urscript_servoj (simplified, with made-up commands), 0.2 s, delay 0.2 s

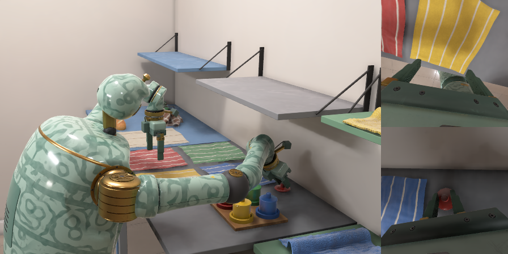R joints 108 4 -77 54 -145 74 18, 812 4 810, 62 19 -76, 26 -97 -3, 28. L joints 147 57 -90 135 163 -119 120, 399 210 913, 0 0 -100, 0 -100 0, 110. Torso joints 92. Base. Camera -66 -1205 1408, 38 89 -26, 92 -39 1
right: servoj([1.8829, 0.0645, -1.3500, 0.9449, -2.5320, 1.2938, 0.3218])
right: rq_move(189)
left: servoj([2.5671, 0.9875, -1.5781, 2.3491, 2.8459, -2.0729, 2.0956])
left: rq_move(0)
set_torso([0.092])
set_base([0.000, 0.000, 0.0000])

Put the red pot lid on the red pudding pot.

right: servoj([1.8839, 0.0620, -1.3491, 0.9386, -2.5288, 1.2934, 0.3173])
right: rq_move(208)
